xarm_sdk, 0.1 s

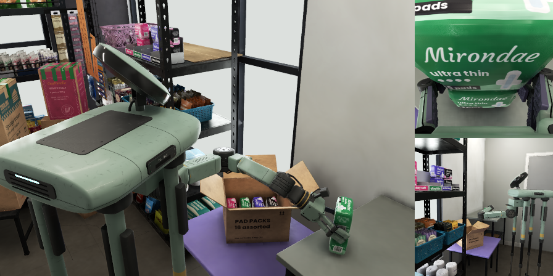R 413 -597 898, 8 -86 -50, -100 -10 0, 87. Base. Camera -610 -643 1641, 81 44 -40, 47 -88 -2
arm.set_servo_cartesian([413.3, -597.5, 898.0, -179.9, -60.0, -84.6])
arm.set_gripper_position(616)
base.move(0.0, 0.0, 0.0)

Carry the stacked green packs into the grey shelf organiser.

arm.set_servo_cartesian([413.6, -597.6, 897.6, -179.8, -60.0, -84.7])
arm.set_gripper_position(606)
base.move(0.1, 0.0, 0.0)
